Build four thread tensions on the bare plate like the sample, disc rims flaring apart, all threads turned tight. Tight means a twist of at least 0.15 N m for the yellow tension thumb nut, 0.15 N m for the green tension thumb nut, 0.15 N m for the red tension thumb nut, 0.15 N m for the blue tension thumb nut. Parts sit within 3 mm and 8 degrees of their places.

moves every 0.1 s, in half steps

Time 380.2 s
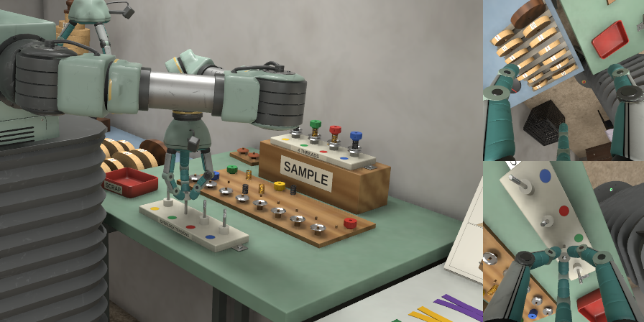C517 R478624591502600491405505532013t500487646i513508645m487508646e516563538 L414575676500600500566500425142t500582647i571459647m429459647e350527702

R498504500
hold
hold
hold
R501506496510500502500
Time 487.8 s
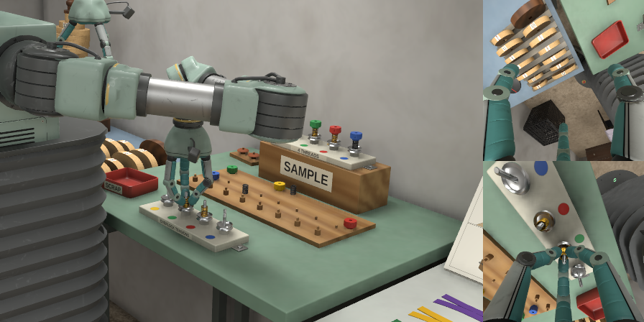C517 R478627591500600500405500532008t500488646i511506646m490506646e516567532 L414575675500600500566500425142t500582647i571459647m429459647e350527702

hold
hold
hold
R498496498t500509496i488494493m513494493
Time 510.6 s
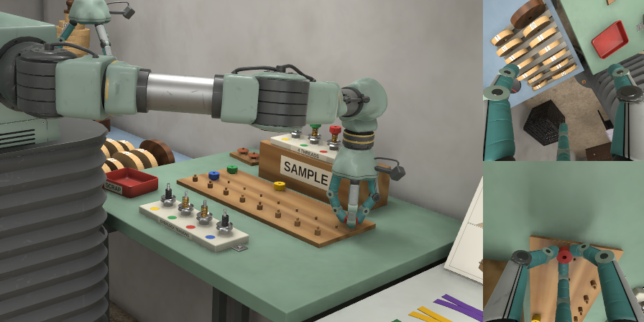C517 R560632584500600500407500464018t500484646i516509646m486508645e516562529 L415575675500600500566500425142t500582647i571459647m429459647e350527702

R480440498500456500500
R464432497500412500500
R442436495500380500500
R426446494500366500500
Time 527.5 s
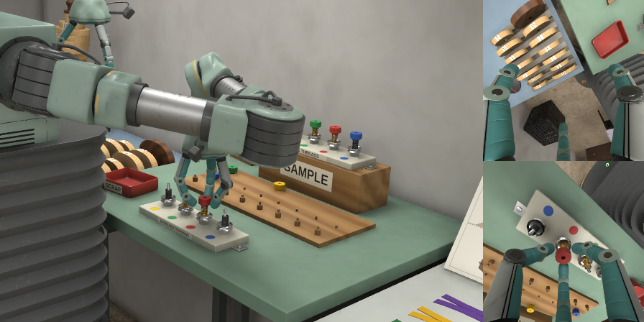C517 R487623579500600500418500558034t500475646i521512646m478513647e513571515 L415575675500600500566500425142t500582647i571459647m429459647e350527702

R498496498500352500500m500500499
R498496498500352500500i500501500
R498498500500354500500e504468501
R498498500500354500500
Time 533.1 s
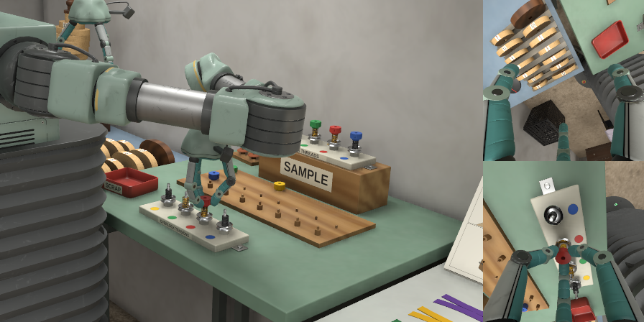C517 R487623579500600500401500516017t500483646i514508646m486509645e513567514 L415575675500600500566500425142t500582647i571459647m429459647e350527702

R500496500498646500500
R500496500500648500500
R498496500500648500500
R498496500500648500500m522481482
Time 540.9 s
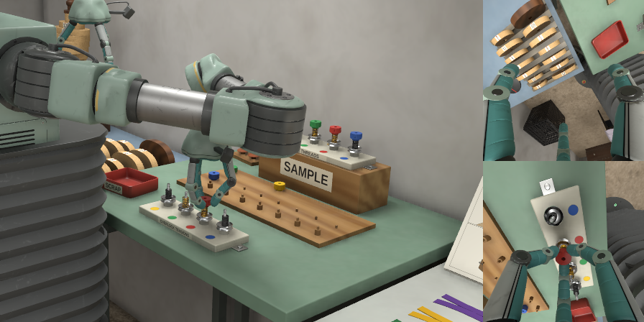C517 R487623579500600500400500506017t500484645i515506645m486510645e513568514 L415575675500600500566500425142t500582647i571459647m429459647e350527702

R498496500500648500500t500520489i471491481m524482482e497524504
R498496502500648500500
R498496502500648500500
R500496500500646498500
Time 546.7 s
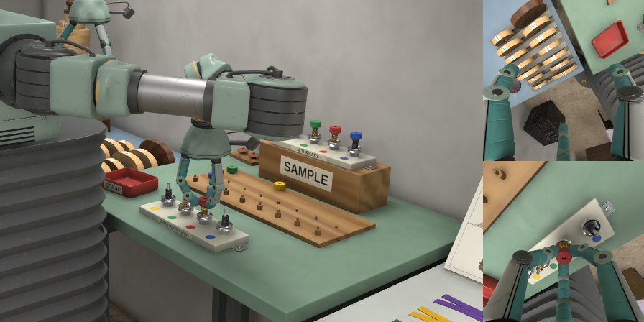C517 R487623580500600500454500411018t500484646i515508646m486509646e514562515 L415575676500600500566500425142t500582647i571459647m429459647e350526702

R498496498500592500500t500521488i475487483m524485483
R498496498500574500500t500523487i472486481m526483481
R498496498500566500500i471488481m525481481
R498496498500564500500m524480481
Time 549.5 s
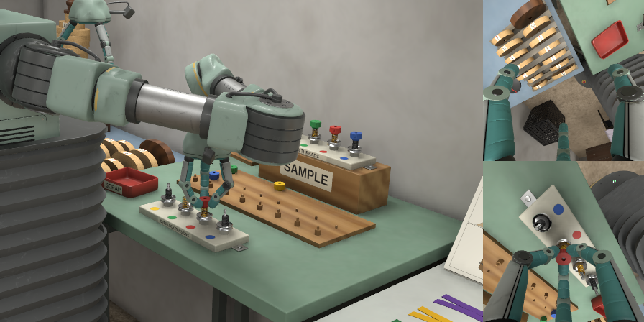C517 R487623579500600500410500543017t500484646i515505645m484510647e513570514 L415575675500600500566500425142t500582647i571459647m429459647e350526702

R498490502t500498500i501502500m498501500
R498488502t500497499i501503499m497501499
R498472500t500497499i502503499m496501499
R503458507t500494500i504505500m496502500
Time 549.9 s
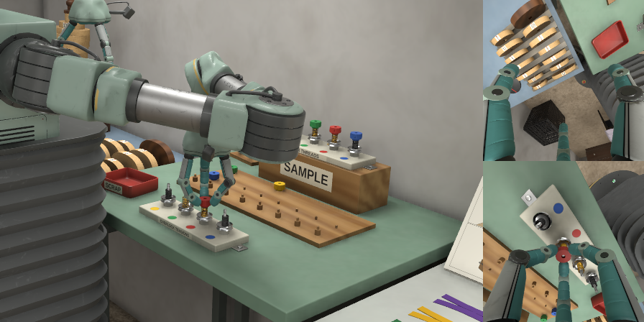C517 R487622579500600500410500543025t500480646i518508645m482511646e513569514 L415575675500600500566500425142t500582647i571459647m429459647e350526702

R526456537500498500500i505506501
R550466572500496500500i503504501
R571480601500492500500m499500500
R579490612500492500500m499500500
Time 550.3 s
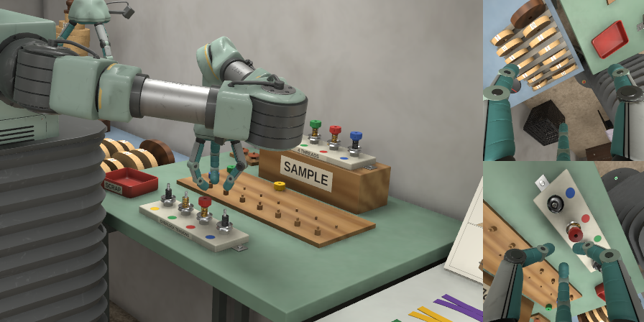C517 R494616589499600500409500542034t500475646i522512646m479513646e515566522 L414575675500600500566500425142t500582647i571459647m429459647e350526702

R582496617500492498500
R582500617500492498500
R582504617500490498500
R584508617500490498500
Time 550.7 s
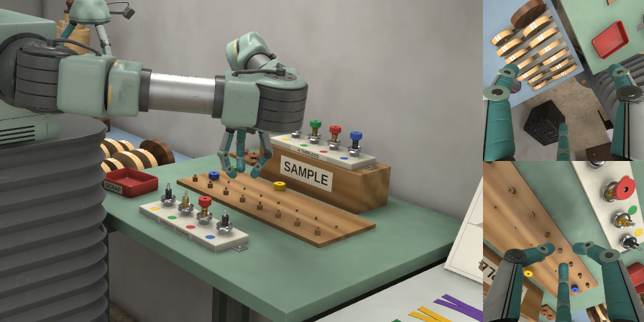C517 R507616608499600499407499537034t500475646i522512646m479512646e516564539 L415575676500600500566500425142t500582647i571459647m429459647e350526702

R584514617502492498500
R583520615502492498500
R579534610
R571546599
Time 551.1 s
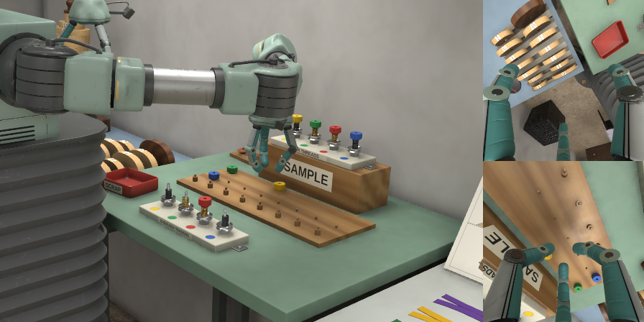C517 R521620627499600500406499533034t500475646i522512646m478512646e513563557 L415575676500600500566500425142t500582647i571459647m429459647e350526702

R548546568
R524536535
R508520510
hold
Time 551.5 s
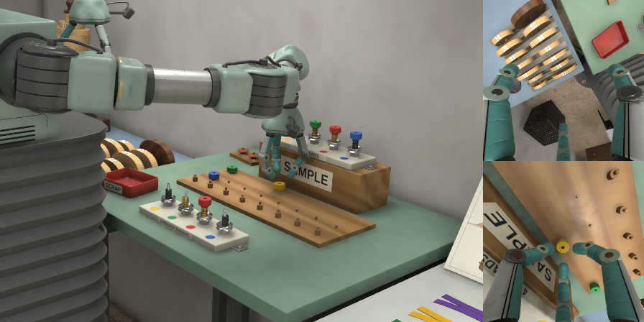C517 R527626636499600500405499533034t500475646i522512646m478512646e510566568 L414575676500600500566500425142t500582647i571459647m429459647e350526702

R498502498500500498500
hold
hold
hold
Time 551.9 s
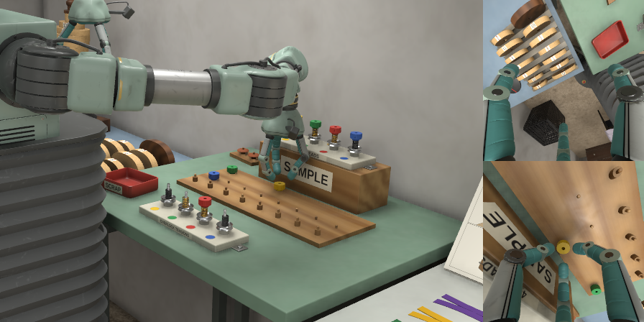C517 R527627636500600500405500533034t500475646i522512646m478512646e510566568 L414575676500600500566500425142t500582647i571459647m429459647e350526702

R498516498
R498532498
R498538498
R500532498
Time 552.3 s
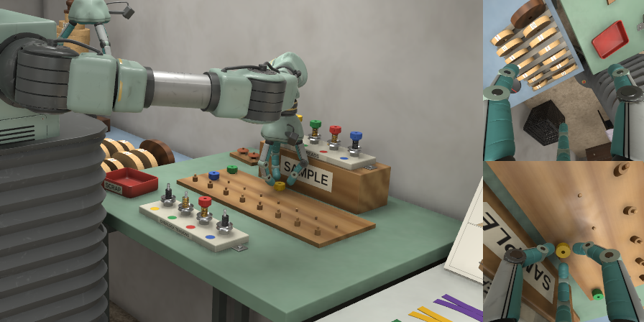C517 R527631636500600500405500533034t500475646i522512646m478512646e509569568 L414575676500600500566500425142t500582647i571459647m429459647e350526702

hold
hold
R498500498
hold
hold
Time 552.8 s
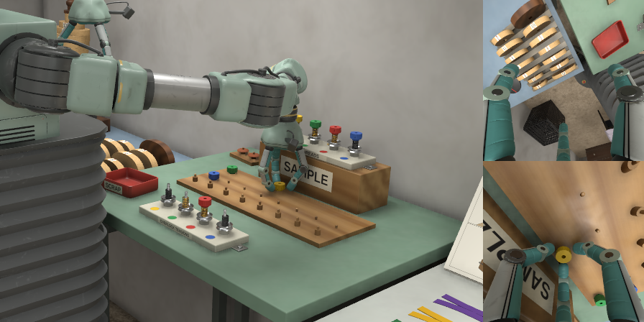C517 R527633636500600500405500533034t500475646i522512646m478512646e509570568 L414575676500600500566500425142t500582647i571459647m429459647e350526702

Rt500505500i496498500m504498500
hold
Rt500505500m504498500
Rt500505500i496498500m504497500
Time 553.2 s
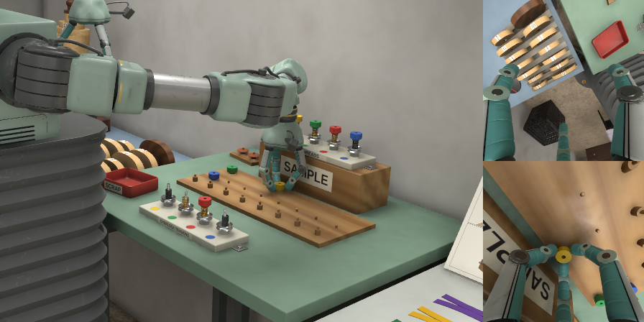C517 R527634636500600500405500533025t500481646i518511646m482510647e509570568 L414575676500600500566500425142t500582647i571459647m429459647e350526702

Rt500505500m504497500
Rt500505500i496498500m504497500
Rt500503498i496498498m504498498
Rt500508495i489493494m512493493
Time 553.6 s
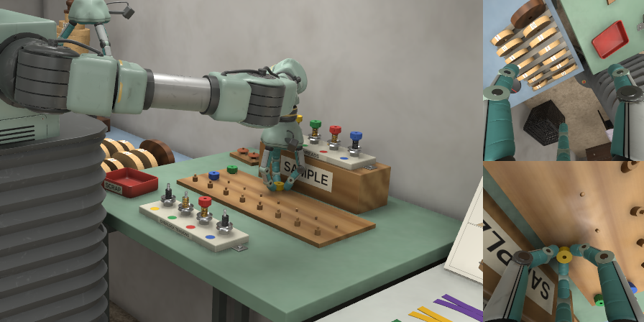C517 R527633636500600500405500533021t500483647i517510647m484509647e509570568 L414575676500600500566500425142t500582647i571459647m429459647e350526702

Rt500514492i482489489m519489488
Rt500515492i481488488m519489488
R498494498i481489489
R498486498
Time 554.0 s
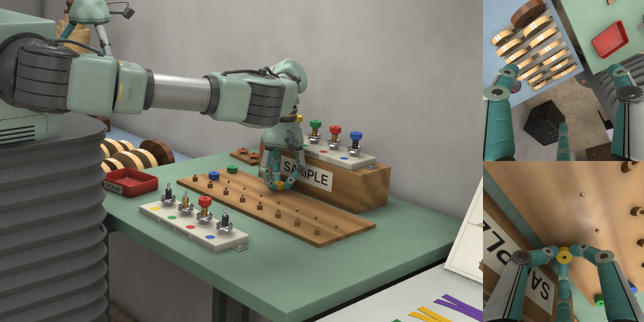C517 R527633636500600500405500533018t500484646i516509646m486508646e509570568 L414575676500600500566500425142t500582647i571459647m429459647e350526702

R498476498
R498462498
R493450495500474500500
R484440489500430500500
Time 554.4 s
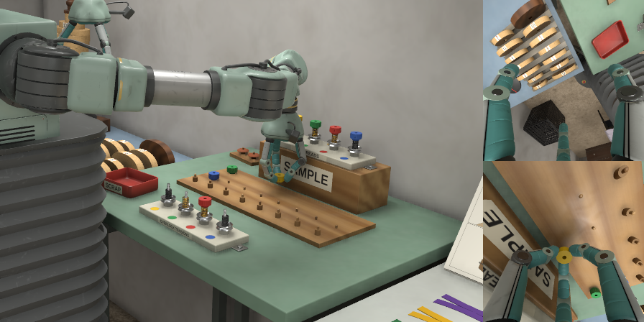C517 R527628636500600500403500526018t500484646i516509646m486508646e509567568 L414575676500600500566500425142t500582647i571459647m429459647e350526702

R471440480500388500500
R458446474500364500500
R447456468500356502500
R441466465500354502500
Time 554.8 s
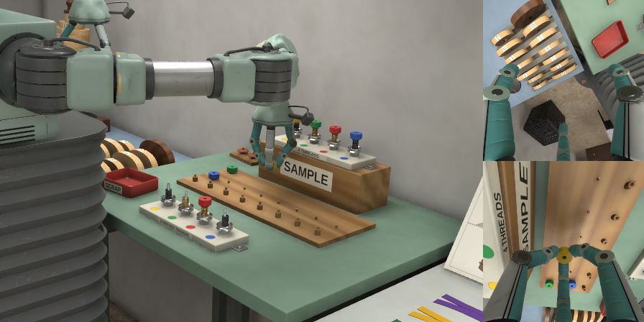C517 R520619632500600500411500454018t500484646i516509646m486508646e512559563 L414575676500600500566500425142t500582647i571459647m429459647e350526702

R438472462500354502500
R436478462500352500500
R434480461500352500500
R434484461500352500500
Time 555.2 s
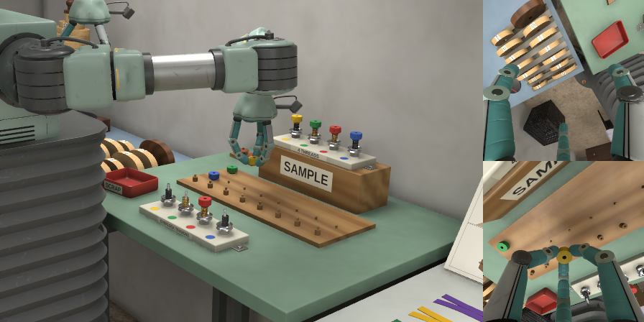C517 R512616627501600500464500407018t500484646i516509646m486508646e513553557 L414575676500600500566500425142t500582647i571459647m429459647e350526702

R434486461500354502500
R434488461500354502500
R434490461500354500500
R432492461500352500500e501482482
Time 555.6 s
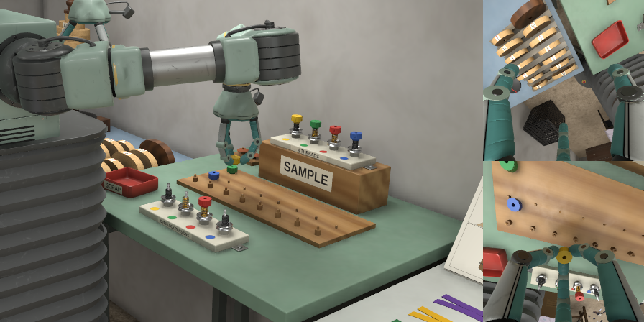C517 R500615620500600500554500416018t500484646i516509646m486508646e514548552 L414575676500600500566500425142t500582647i571459647m429459647e350526702

R432494459500352500500
R432494459498352502500
R434496461498352502500
R434496461500352500500
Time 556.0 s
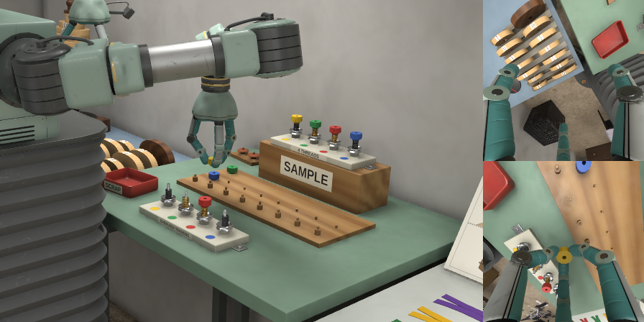C517 R490614615500600500596500473018t500484646i516509646m486508646e514544550 L414575676500600500566500425142t500582647i571459647m429459647e350526702

R434498461500352500500
R432498461500354500500
R434502461500354500500
R434504461500354502500
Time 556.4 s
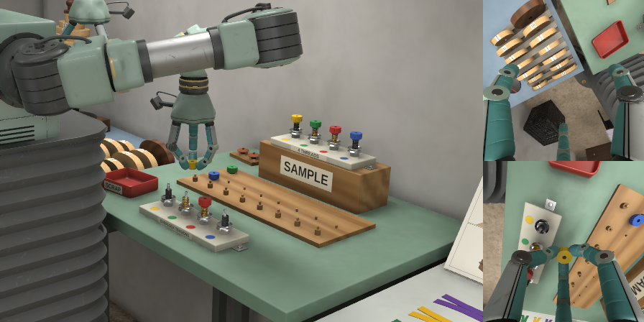C517 R478614608501600501579499562018t500484646i516509646m486508646e513540549 L414575676500600500566500425142t500582647i571459647m429459647e350526702

R434508461500352502500
R436512462498352500500
R447518468498378500500
R467520480500422500500
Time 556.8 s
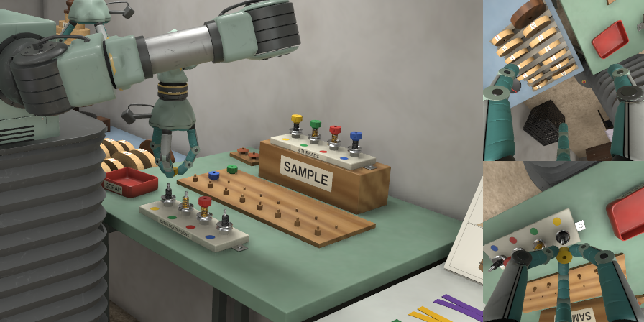C517 R468617602500600500514500599018t500484646i516509646m486508646e512537551 L414575676500600500566500425142t500582647i571459647m429459647e350526702

R485518491
hold
R498504498
Ri481489488m517490490
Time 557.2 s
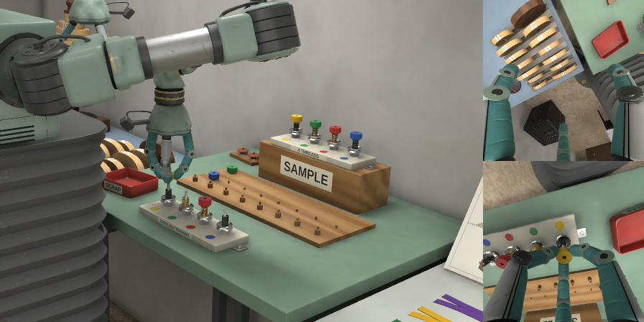C517 R468619602500600500504500600018t500484646i516509646m486508646e512538552 L415575676500600500566500425142t500582647i571459647m429459647e350526702

hold
hold
R500500498
R501502496
R501508496
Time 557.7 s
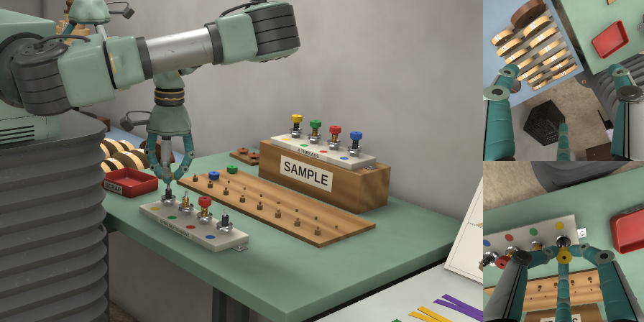C517 R468619602500600500504500600018t500484646i516509645m486508646e512538552 L414575676500600500566500425142t500582647i571459647m429459647e350526702

R501512496
hold
hold
R498500498
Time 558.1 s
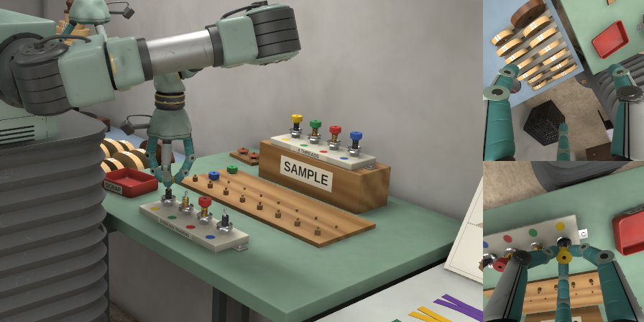C517 R468621602500600500504500600018t500484646i516509645m486508646e512539552 L414575676500600500566500425142t500582647i571459647m429459647e350526702

hold
hold
R498500498
R498504500
R498506500
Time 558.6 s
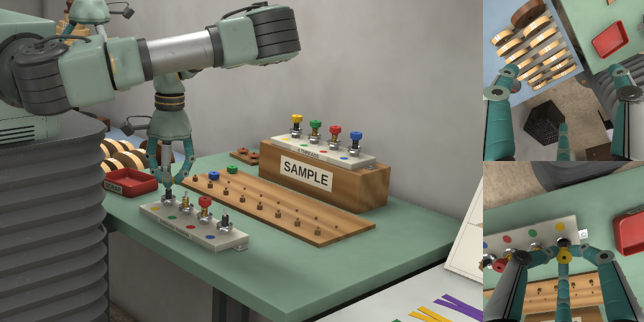C517 R468622602500600500504500600018t500484646i516509645m486508646e512540553 L414575676500600500566500425142t500582647i571459647m429459647e350526702

R498508500
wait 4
R498502498
hold
hold
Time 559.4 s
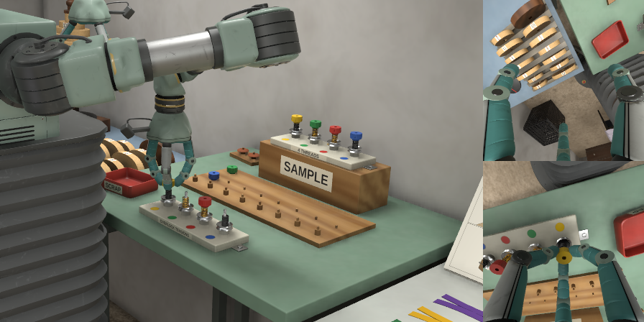C517 R468623602500600500504500600018t500484646i515509645m485508646e512540553 L414575676500600500566500425142t500582647i571459647m429459647e350526702

R498500498500544500500t501517491i479487487m521488487
R498500498500588500500t501521489i475484483m525486483
R496502499500624500500t501521488i474484482m526485482
R496502499500638500500
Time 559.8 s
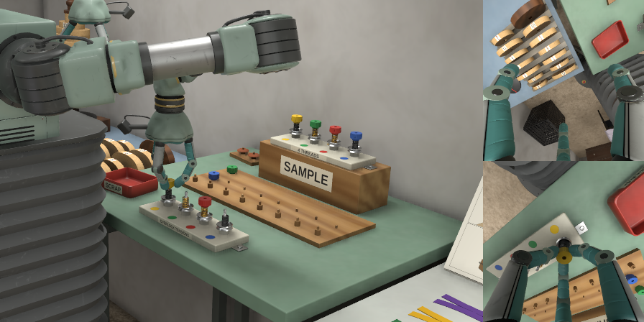C517 R468623602500600500548500588017t500484645i516509645m486508645e513543552 L414575676500600500566500425142t500582647i571459647m429459647e350526702

R498500500500642500500
R498500500500644500500
R498500500500644500500
R498500500502646500500
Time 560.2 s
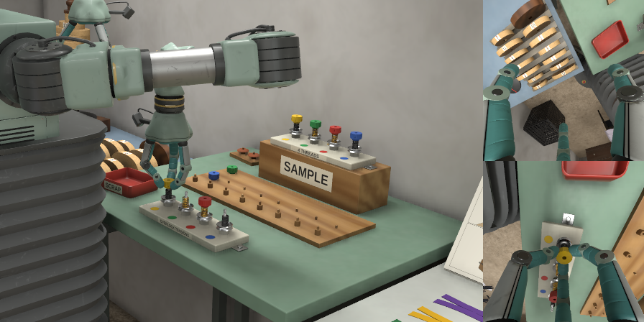C517 R468623602500600499596500527017t500484645i516509645m486507645e514549552 L414575675500600500566500425142t500582647i571459647m429459647e350526702

R500500500502646500500
R500500500500644500500
R500500500500644500500
R500502500500644498500
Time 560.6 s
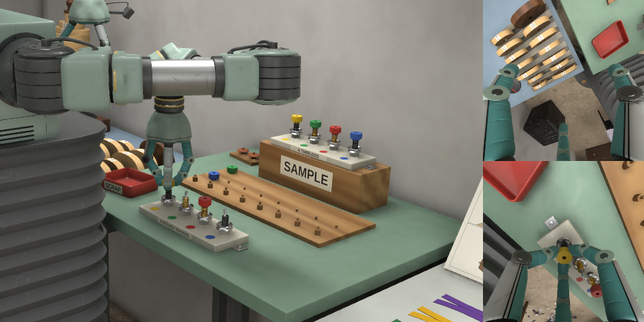C517 R467623602499600500586500449017t500484645i516508645m486507645e515556551 L414575676500600500566500425142t500582647i571459647m429459647e350526702

R500500500500644498500
R500500500500644498500
R502500498500644500500
R502500498500644500500
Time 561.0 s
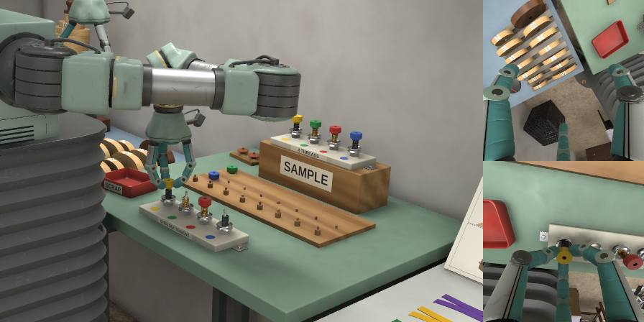C517 R467623602500600500523500403017t500484645i516508645m486507645e515563550 L414575676500600500566500425142t500582647i571459647m429459647e350526702

R502500498500644500500
R500502498500646500500
R501500496500646500500
R501500496500644500500e492556501
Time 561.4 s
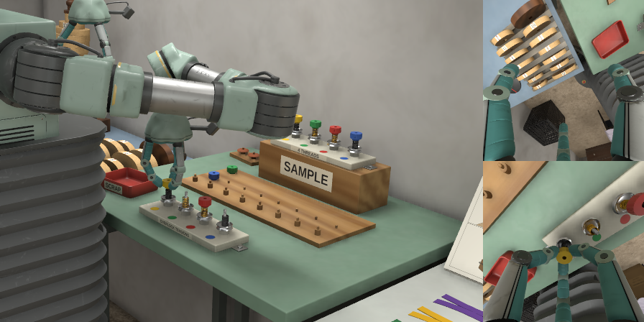C517 R467623602500600500445500416017t500484645i516508645m486507645e514570550 L414575676500600500566500425142t500582647i571459647m429459647e350526702

R501500496500644500500
R499502496498644500500
R499500496498644500500e493536503
R499500496500644500500t501521488m525487483e496522499
